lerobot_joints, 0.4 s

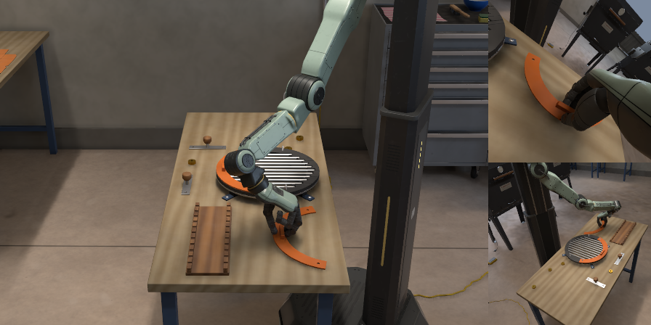R joints -77 36 42 30 -100 -127, 107 513 28, 0 0 -100, -92 -40 0, 17, tips 17 35 149, 30 70 150, 8 73 151, -13 51 68. Torso joints 803. Base. Camera -556 2137 1140, 39 -80 -45, -90 -43 0
{"j1.pos": -77.2, "j2.pos": 35.7, "j3.pos": 41.7, "j4.pos": 29.5, "j5.pos": -99.7, "j6.pos": -127.0, "grip.pos": 15, "thumb_x.pos": 17.1, "thumb_y.pos": 35.3, "thumb_z.pos": 149.0, "index_x.pos": 30.0, "index_y.pos": 69.7, "index_z.pos": 149.6, "middle_x.pos": 7.5, "middle_y.pos": 73.4, "middle_z.pos": 151.0, "ring_x.pos": -13.4, "ring_y.pos": 50.6, "ring_z.pos": 68.4, "t1.pos": 802.8, "forward.pos": 0.0, "left.pos": 0.0, "turn_left.pos": 0.0}

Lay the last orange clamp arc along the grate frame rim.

{"j1.pos": -76.2, "j2.pos": 33.8, "j3.pos": 58.2, "j4.pos": 34.2, "j5.pos": -107.5, "j6.pos": -111.1, "grip.pos": 2, "thumb_x.pos": 22.3, "thumb_y.pos": 65.8, "thumb_z.pos": 138.2, "index_x.pos": 28.3, "index_y.pos": 57.2, "index_z.pos": 145.4, "middle_x.pos": 6.8, "middle_y.pos": 57.8, "middle_z.pos": 143.6, "ring_x.pos": -13.3, "ring_y.pos": 50.7, "ring_z.pos": 68.0, "t1.pos": 803.3, "forward.pos": 0.0, "left.pos": 0.0, "turn_left.pos": 0.0}
